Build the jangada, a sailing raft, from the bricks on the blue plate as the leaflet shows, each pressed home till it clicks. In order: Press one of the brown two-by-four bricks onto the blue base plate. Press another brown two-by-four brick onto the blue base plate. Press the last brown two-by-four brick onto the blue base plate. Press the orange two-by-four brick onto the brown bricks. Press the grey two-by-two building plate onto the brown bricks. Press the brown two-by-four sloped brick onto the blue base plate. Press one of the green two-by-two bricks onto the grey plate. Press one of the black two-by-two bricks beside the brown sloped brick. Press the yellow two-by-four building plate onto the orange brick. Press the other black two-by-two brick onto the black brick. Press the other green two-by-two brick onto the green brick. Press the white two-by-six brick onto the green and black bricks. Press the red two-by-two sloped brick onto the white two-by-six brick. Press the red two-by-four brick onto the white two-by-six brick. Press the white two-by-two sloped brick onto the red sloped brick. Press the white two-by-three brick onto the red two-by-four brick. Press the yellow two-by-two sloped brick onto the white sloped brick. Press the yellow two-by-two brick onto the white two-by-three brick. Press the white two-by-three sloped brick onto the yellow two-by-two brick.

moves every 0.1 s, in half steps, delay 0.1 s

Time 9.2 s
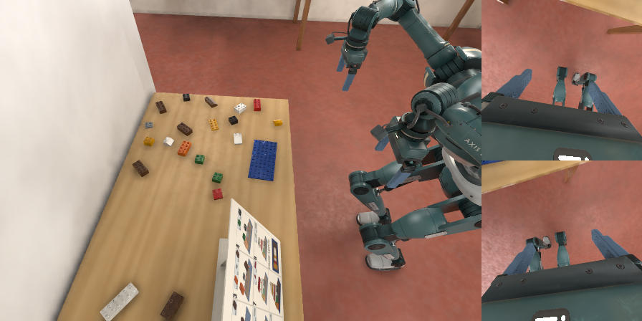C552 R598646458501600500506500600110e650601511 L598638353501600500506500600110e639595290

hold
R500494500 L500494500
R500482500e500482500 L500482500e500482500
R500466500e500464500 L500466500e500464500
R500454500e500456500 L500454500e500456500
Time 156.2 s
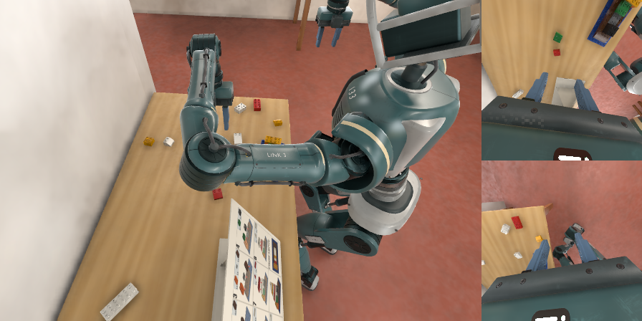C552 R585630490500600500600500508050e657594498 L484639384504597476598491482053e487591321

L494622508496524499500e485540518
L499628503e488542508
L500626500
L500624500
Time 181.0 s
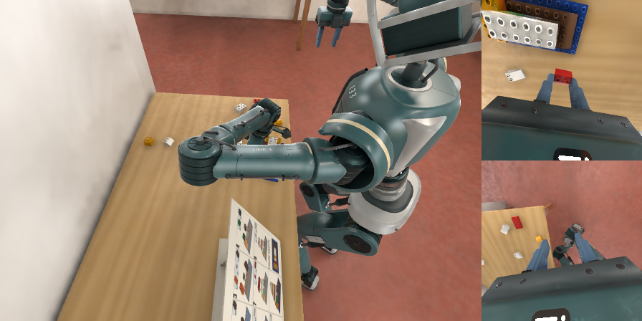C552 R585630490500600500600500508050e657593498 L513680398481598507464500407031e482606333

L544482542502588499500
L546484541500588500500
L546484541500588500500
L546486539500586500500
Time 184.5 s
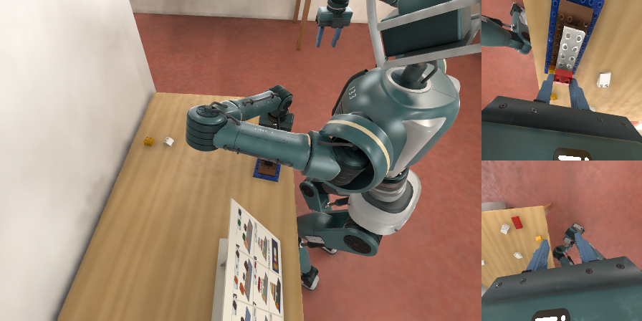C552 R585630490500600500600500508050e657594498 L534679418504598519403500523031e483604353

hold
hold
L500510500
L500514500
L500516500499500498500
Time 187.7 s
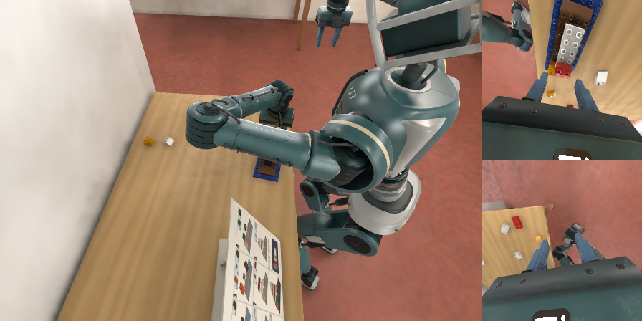C552 R585630490500600500600500508050e657594498 L534674419503598519401500516053e484601353

L488508551491428499500e518494564
L488514555491422499500e521500565
L487518553491420499500
L488518555492420496500
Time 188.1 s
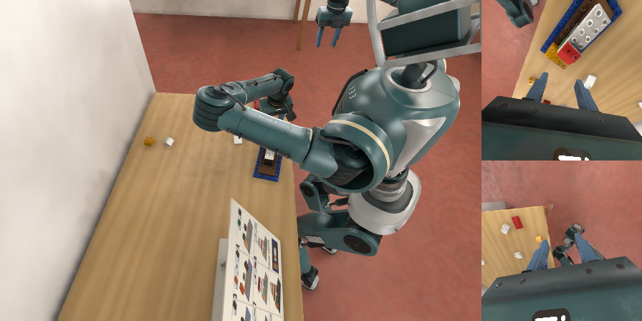C552 R585630490500600500600500508050e657594498 L532675431495599511409500459053e489600369

L490518556494420494500
L492516556495420493500
L493518558495420493500e525516546
L493518558497420492500e526512544
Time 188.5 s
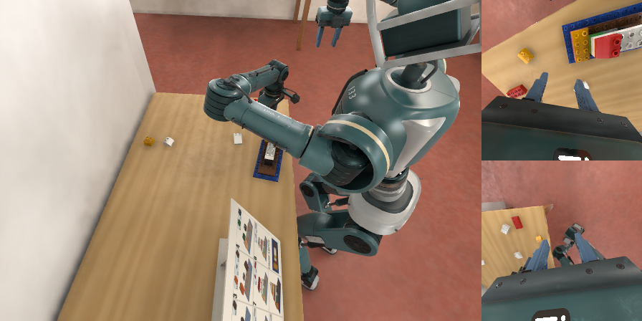C552 R585630490500600500600500508050e657594498 L530678441496600503442500418053e492604378

L493518558499420492500e525518540
L491516558501420491500
L492516560502418493500
L493516560504420492500
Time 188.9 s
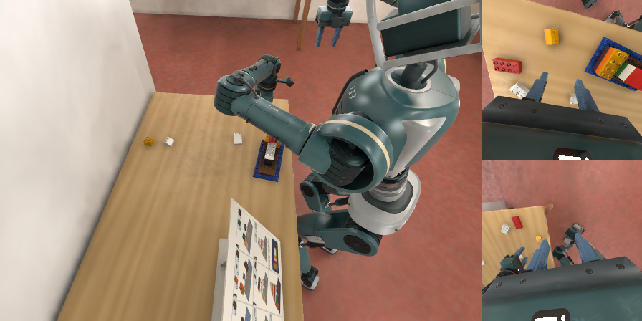C552 R585630490500600500600500508050e657594498 L529682454502600500500500400053e498608386

L494516561506420492500
L492516562507420491500e523518528
L492518562508420493500e527512529
L490516563509420495500
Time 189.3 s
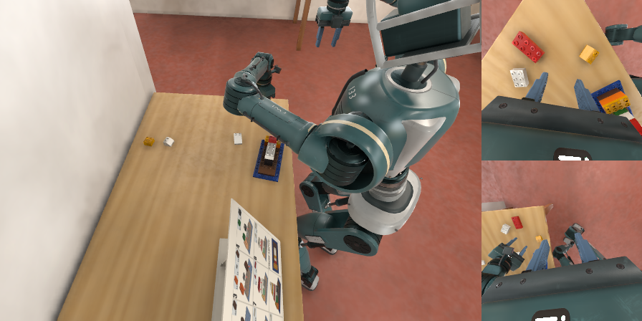C552 R585630490500600500600500508050e657594498 L527686467508600505558499418053e503613393

L490516563509420495500
L488516562511422496500
L490516556511430496500
L491516548510440499500
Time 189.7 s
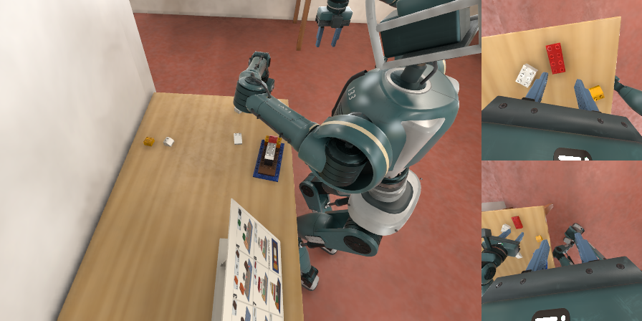C552 R585630490500600500600500508050e657594498 L525690482505599516596500472053e512619401

L493516534506458500500
L495518517503478501500e521504512
L498516505
hold
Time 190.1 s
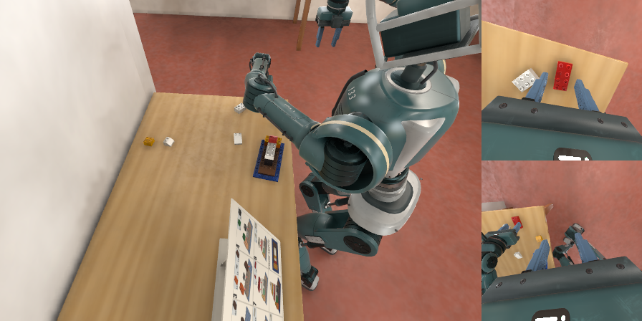C552 R585630490500600500600500508050e657594498 L524694487501598519600500498053e517620404

L502502499502500499500
L500500500
hold
L502506499
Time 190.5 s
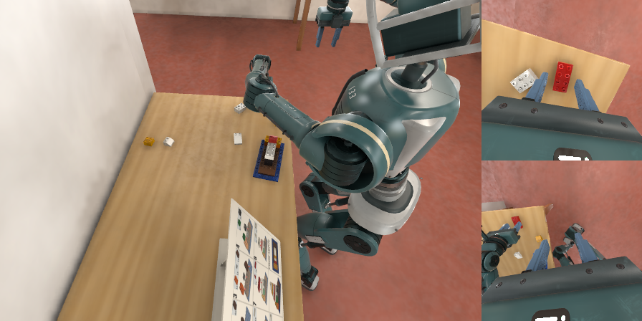C552 R585630490500600500600500508050e657594498 L524695487500598520600500499053e517621404

L508518497
L509528497500498500500
L506528498
L500520500
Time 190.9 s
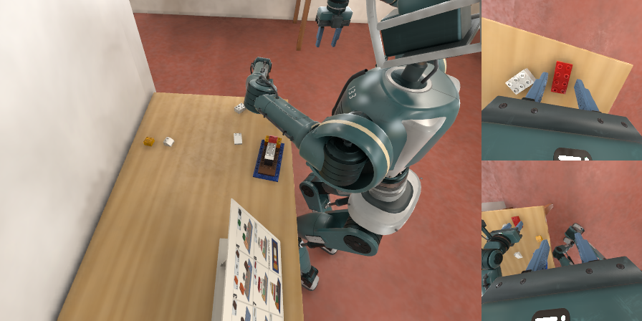C552 R585630490500600500600500508050e657594498 L525699487500598520600500500053e518623404

L500510500
hold
hold
L500500500500500500460
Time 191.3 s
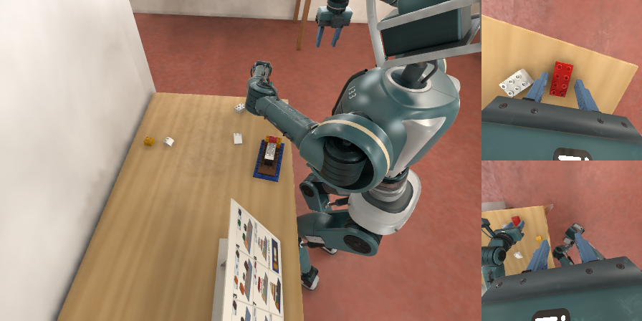C552 R585630490500600500600500508050e657594498 L525701487500598520600500500053e518624404

L500500500500500500460
L500500500500500500460
L500500500500500500461
hold
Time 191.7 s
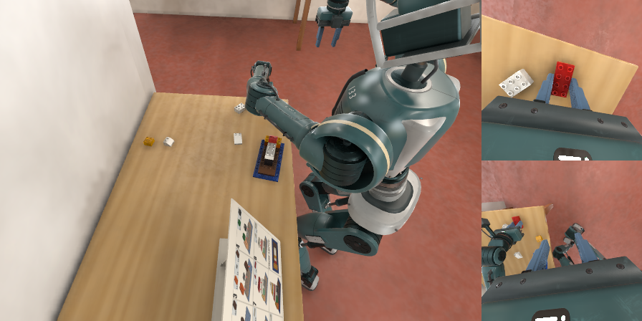C552 R585630490500600500600500508050e657594498 L525701487500598520600500500031e518624404

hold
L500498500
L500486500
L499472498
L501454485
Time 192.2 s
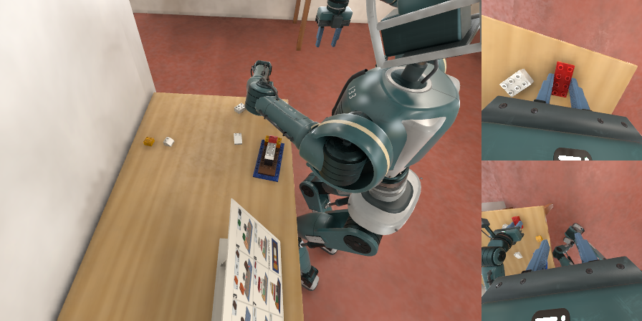C552 R585630490500600500600500508050e657594498 L525700487500598520600500500031e518624404

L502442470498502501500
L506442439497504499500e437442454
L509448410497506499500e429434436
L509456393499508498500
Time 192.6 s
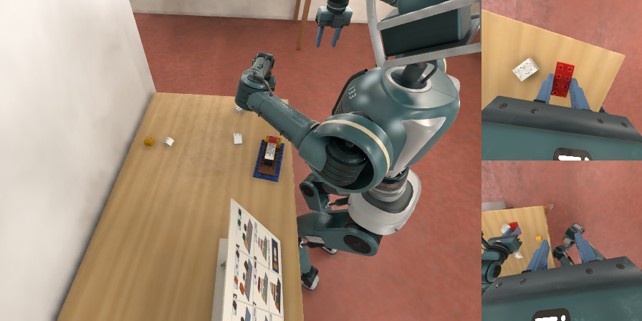C552 R585630490500600500600500508050e657594498 L526688480500598520600500499031e509614398

L511464386497510497500
L510466384497510497500
L510468384497510499500
L512468383497508499500e462460416
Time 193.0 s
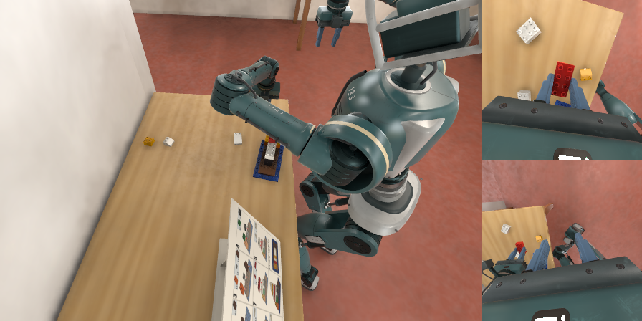C552 R585630490500600500600500508050e657594498 L527679457501598521600500492031e494603380

L512468383497508499500e467464412
L511470386497510499500e472472408
L511472386497510499500e480476407
L511474388497508499500
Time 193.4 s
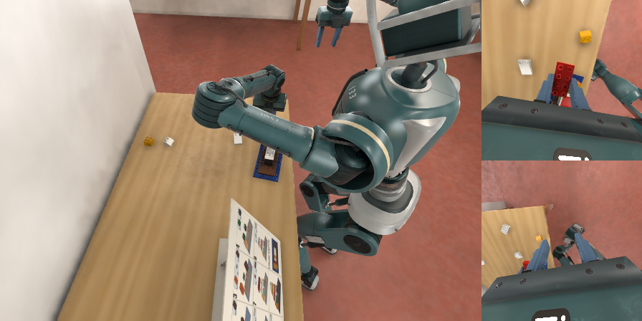C552 R585630490500600500600500508050e657594498 L529671429503598520599500484031e486594356

L511480392497508499500
L509498412497508499500
L506514434499506498500
L504520463
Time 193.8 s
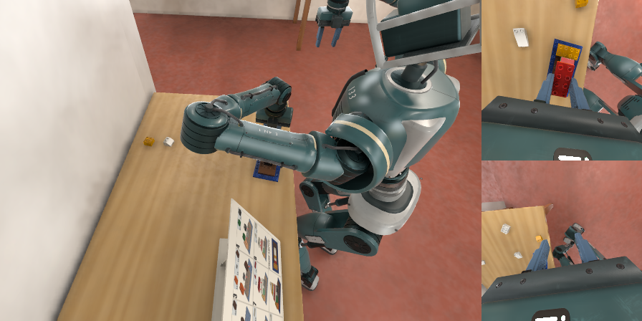C552 R585630490500600500600500508050e657594498 L531668410504598520598500479031e484593341

L502520487
L501514497
L500508500
hold
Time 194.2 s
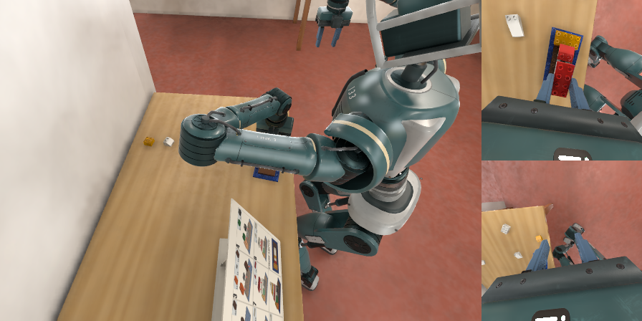C552 R585630490500600500600500508050e657594498 L531672405504598520598500478031e483596337

hold
hold
L500510500501502502500
L499520498
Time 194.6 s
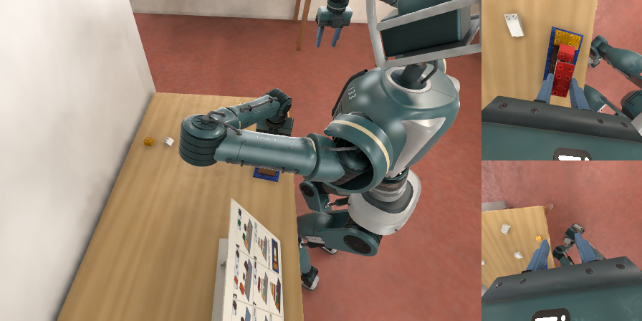C552 R585630490500600500600500508050e657594498 L531672405504598520597500478031e483596337

L500520500
L499514503
L499512503
L501512502
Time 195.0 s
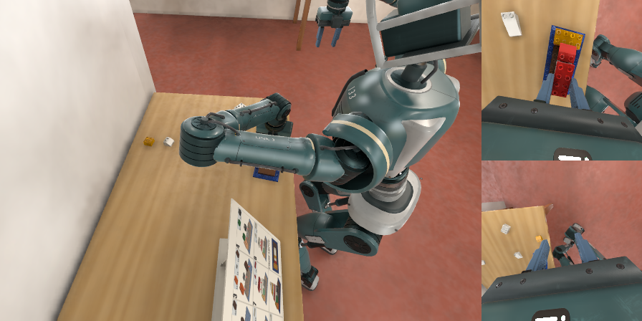C552 R585630490500600500600500508050e657594498 L531676405504598520597501477031e483599339

L500512500e500500506
L500508500
hold
L500502500
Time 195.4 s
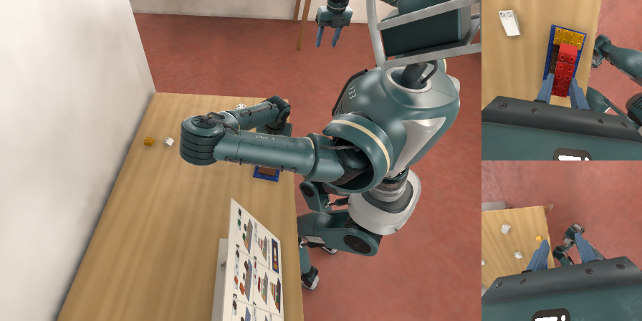C552 R585630490500600500600500508050e657594498 L531678405504598520597501477031e483599340

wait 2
L500512500
L500520500500498500500
L500522500
L500524500499500498500
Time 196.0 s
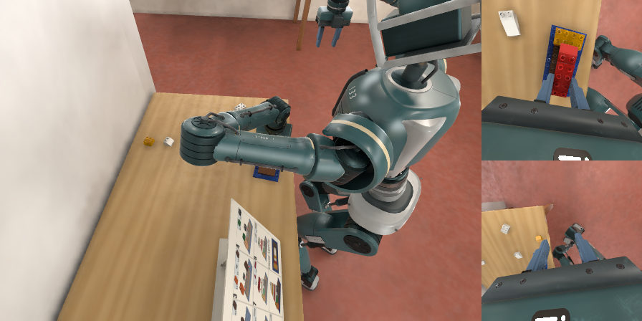C552 R585630490500600500600500508050e657594498 L531679405503598521597501477031e483600340

L500520500500500500500
L500518500499500503500
L500510500
L500502500497500499500
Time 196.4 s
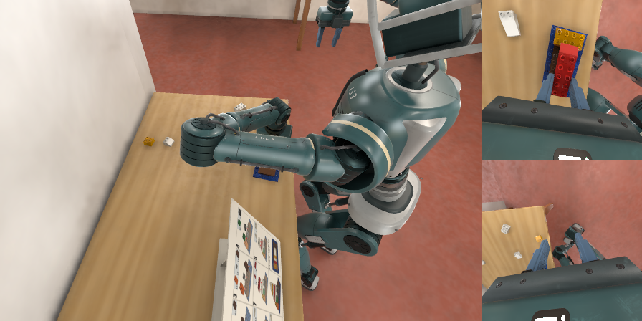C552 R585630490500600500600500508050e657594498 L531680405503598521597502477031e483600340

L500500500
hold
hold
hold
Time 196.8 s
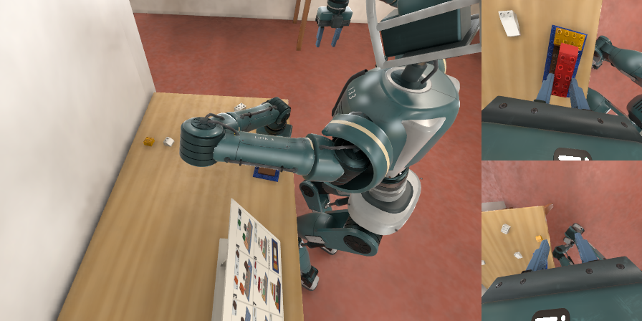C552 R585630490500600500600500508050e657594498 L531680406503598521597502478031e483600340

L502500499500500500522
hold
L500500500
hold
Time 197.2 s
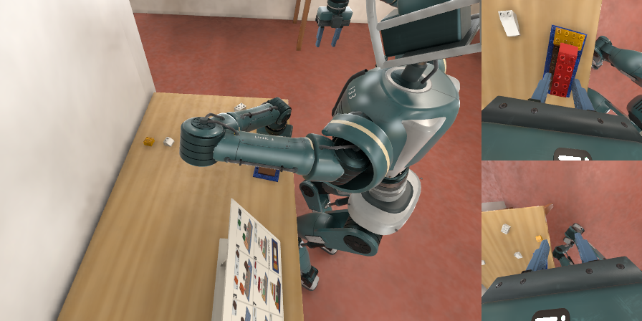C552 R585630490500600500600500508050e657594498 L531680405503598521597502478050e483600340

hold
hold
L500494500
L500480500
L492470501498504501500
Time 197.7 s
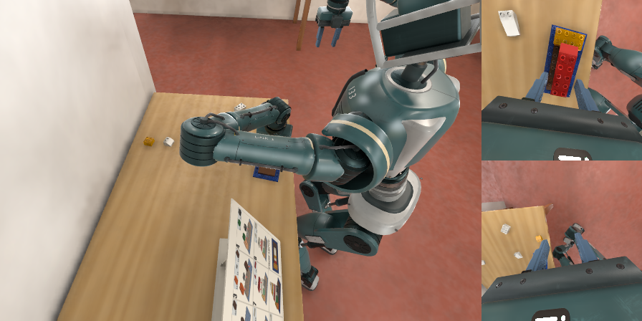C552 R585630490500600500600500508050e657594498 L531679405503598521597502478053e483600340

L479468505498510501500
L455478512496522501500
L428496517492536503500
L404512523489546504500e500502494
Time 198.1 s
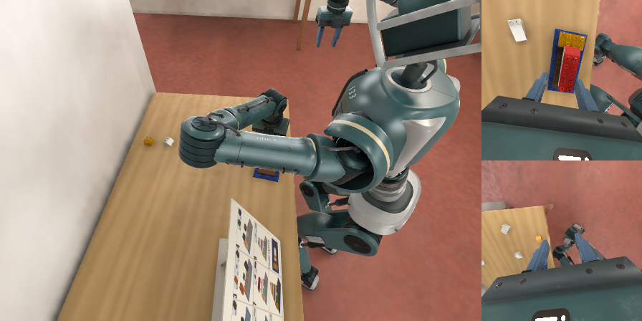C552 R585630490500600500600500508050e657594498 L526673407504598519595502469053e483597336

L389522527487554507500e497510510
L380524527489558510500e496512518
L376526527491560512500e497512527
L376526527491560512500
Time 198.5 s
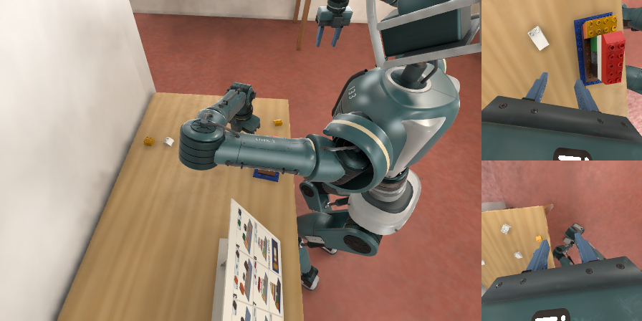C552 R585630490500600500600500508050e657594498 L503677412506600508576501435053e483599337

L375524529492560513500
L373526530493560515500
L373526530493560517500e503518550
L373524532496560518500
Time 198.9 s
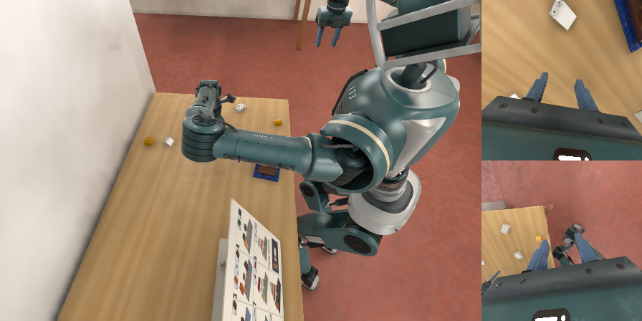C552 R585630490500600500600500508050e657594498 L476683418500600500541500409053e482604346

L372522535498560518500
L376524533500558517500
L384522532502554518500
L400520529502548516500e517538553
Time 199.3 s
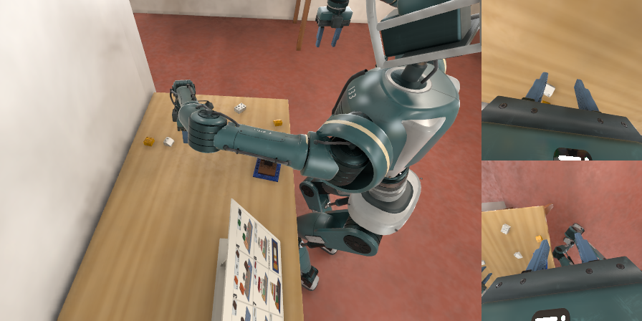C552 R585630490500600500600500508050e657594498 L449688424489599500498500400053e484611358

L419516524503540514500e517534553
R500500500 L445516517501526510500
L472520510500514506500
L489518506
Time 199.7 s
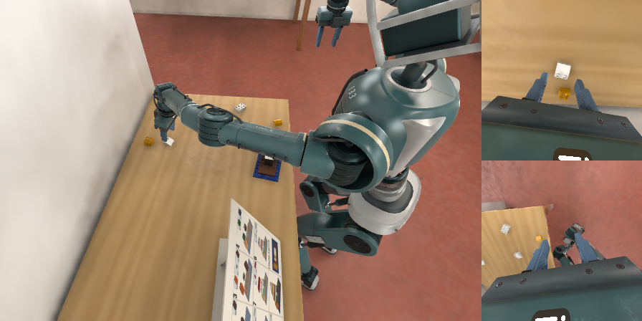C552 R585630490500600500600500508050e657593498 L431693429482598506469500405053e488620370

L497508503
hold
hold
hold
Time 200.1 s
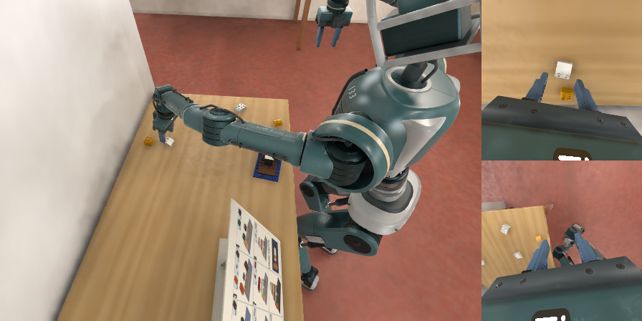C552 R585630490500600500600500508050e657594498 L431695429482598506467500405053e489621371

L503514497
L506526494
L504530494
L501526497
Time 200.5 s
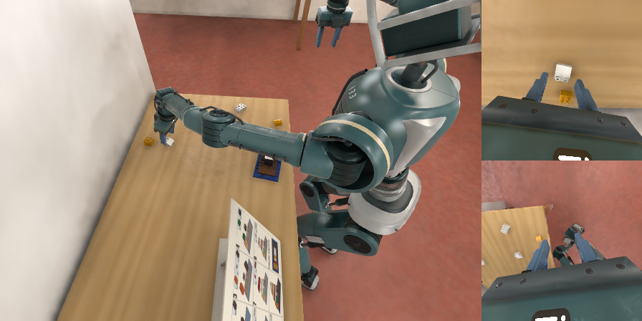C552 R585630490500600500600500508050e657594498 L431698428481598506468499405053e489623370

L500516500
L500506500500498500500
hold
hold
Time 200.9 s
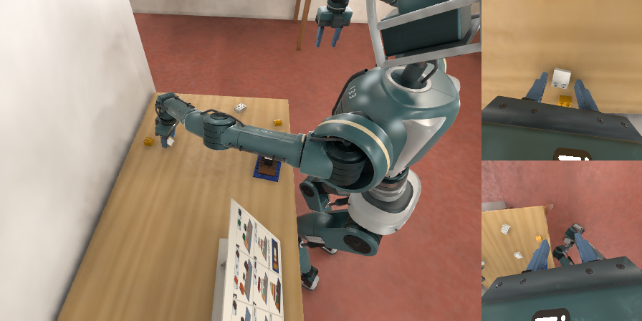C552 R585630490500600500600500508050e657594498 L432701428481598506468500405053e489624371

L500500500500500500460
L500500500500500500460
L500498500500500500460
L500500500500500500460
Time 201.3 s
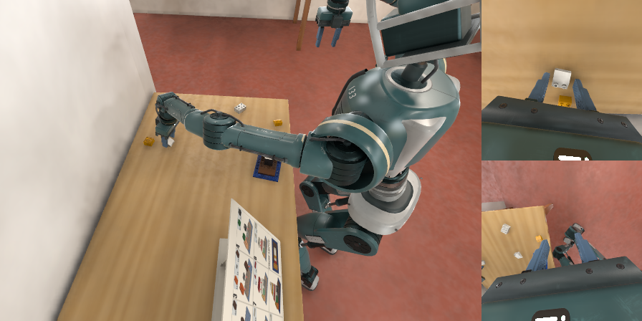C552 R585630490500600500600500508050e657594498 L432701428481598506468500405042e489624371

L500500500500500500467
L500500500
L500498500
L500486500
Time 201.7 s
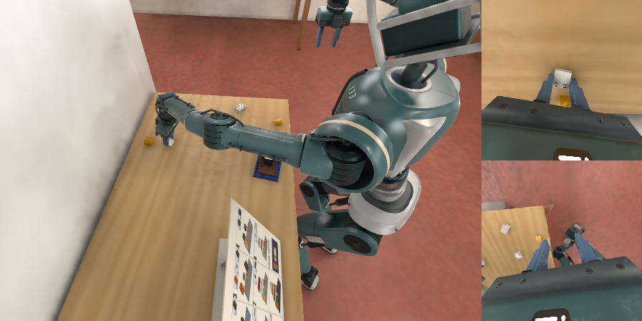C552 R585630490500600500600500508050e657594498 L432701428481598506468500405031e489624370

L502472499
L516462497502492499500
L536458494502484499500e479450459
Re500502500 L567460487499470498500e481440454
